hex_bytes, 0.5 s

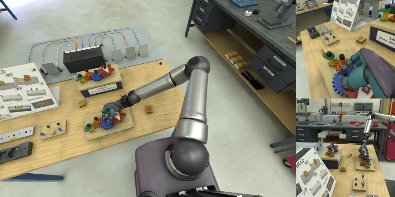R -254 748 326, -38 71 -60, -84 0 54, 6, tips 15 32 124, 16 62 125, 7 45 63, -10 42 56, -22 41 51. Base. Camera 838, 0 85 53, 100 0 0

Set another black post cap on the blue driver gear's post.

8398077BF800800800C997ED7008257EE8D78218007F983A8097E38247F87FD81D800800800
